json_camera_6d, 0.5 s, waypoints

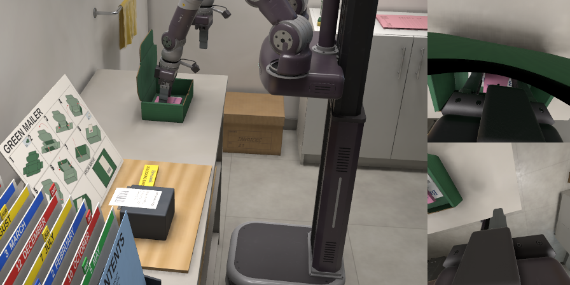R -39 -367 2205, -3 88 48, 20 -46 86, 0. L -172 -155 2044, -18 83 53, 13 -51 85, 63. Base. Camera 881, 2 -88 -48
{"right": {"position": [-0.039, -0.367, 2.205], "rotation": [-0.980, -0.122, 0.156, 0.195, -0.465, 0.864], "gripper": 0.000}, "left": {"position": [-0.172, -0.155, 2.044], "rotation": [-0.976, -0.216, 0.013, 0.125, -0.515, 0.848], "gripper": 0.063}, "base": [0.000, 0.000, 0.000]}

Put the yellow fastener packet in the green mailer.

{"right": {"position": [-0.039, -0.367, 2.205], "rotation": [-0.980, -0.121, 0.156, 0.195, -0.466, 0.863], "gripper": 0.000}, "left": {"position": [-0.170, -0.185, 2.026], "rotation": [-0.977, -0.211, 0.006, 0.116, -0.515, 0.849], "gripper": 0.063}, "base": [0.000, 0.000, 0.000]}
